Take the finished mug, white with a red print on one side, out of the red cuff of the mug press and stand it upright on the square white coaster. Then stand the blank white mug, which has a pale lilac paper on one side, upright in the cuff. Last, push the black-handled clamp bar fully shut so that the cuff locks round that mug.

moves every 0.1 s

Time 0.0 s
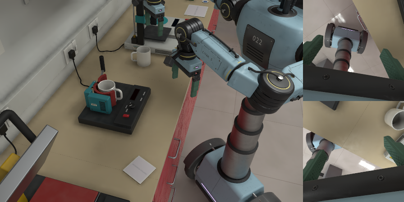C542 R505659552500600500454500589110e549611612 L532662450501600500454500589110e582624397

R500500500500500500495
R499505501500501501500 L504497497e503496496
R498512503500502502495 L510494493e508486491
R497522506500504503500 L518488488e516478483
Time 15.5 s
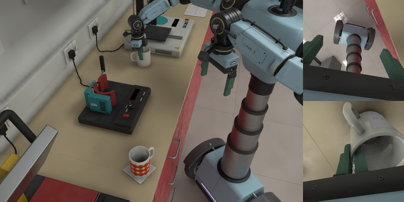C542 R489724591513599495532500595006e547637613 L555647434501600500454501589110e603608379

R500484501
R500476500
R500468500
R500466500
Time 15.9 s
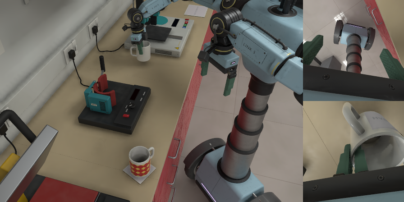C542 R489713591513599495532500595006e549633615 L555647434501600500454501589110e603608379

R500473500
R500483500
R500491500
hold
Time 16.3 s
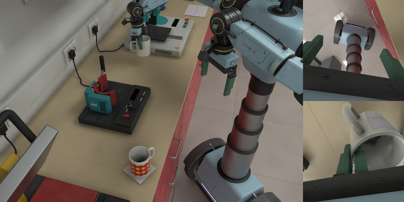C542 R489707591513599495532500595006e550631616 L555647434501600500454501589110e603608379

hold
hold
R499499497501504500500
R497498492501509500500
R495498486500516500500
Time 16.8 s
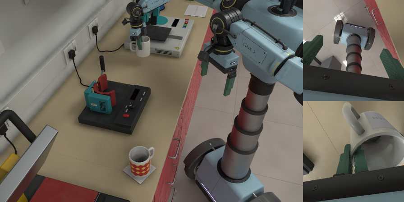C542 R488706589513599494541500591006e550631615 L555647434501600500454501589110e603608379

R493497482500522500500
R492497479500525500500
R491497478500526500500
R490497477500526500500
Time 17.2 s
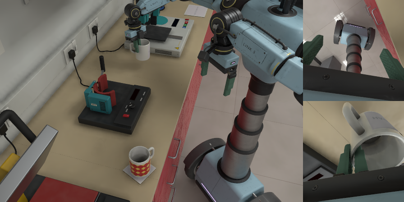C542 R485706580510599490572500569006e547634614 L555647434501600500454501589110e603608379

R491497478501526500500
R491497478501527500500
R491497478500527500500
R491496478500527500500
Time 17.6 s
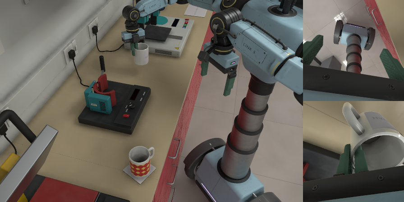C542 R480705570505599487594500535006e544637611 L555647434501600500454501589110e603608379

R491496478500527500500
R491497478500526500500e492504493
R491497478500527499500e490503491
R490497479500527499500
